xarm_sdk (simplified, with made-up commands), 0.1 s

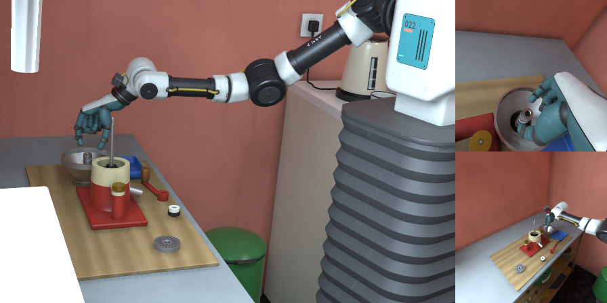R 561 -579 120, 23 17 -96, 61 -79 0, 25, tips 15 19 124, 15 74 125, 7 44 74, -10 41 65, -21 39 59. Base. Camera 1273 969 714, -56 -76 -33, -82 57 8
arm.set_servo_cartesian([561.4, -578.6, 119.7, 179.8, -16.5, 37.6])
arm.set_gripper_position(223)
arm.move_thumb(14.9, 18.9, 124.2)
arm.move_index(15.1, 74.4, 125.4)
arm.move_middle(6.5, 43.8, 73.7)
arm.move_ring(-9.8, 41.1, 64.8)
arm.move_little(-21.5, 38.6, 58.6)
base.move(0.0, 0.0, 0.0)

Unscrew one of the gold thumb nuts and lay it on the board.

arm.set_servo_cartesian([562.9, -548.1, 129.4, 180.2, -9.9, 32.1])
arm.set_gripper_position(228)
arm.move_thumb(15.0, 18.5, 124.2)
arm.move_index(15.1, 74.5, 125.3)
arm.move_middle(6.5, 43.3, 74.4)
arm.move_ring(-9.8, 41.0, 65.1)
arm.move_little(-21.3, 39.0, 58.4)
base.move(-0.1, -0.2, 0.0)
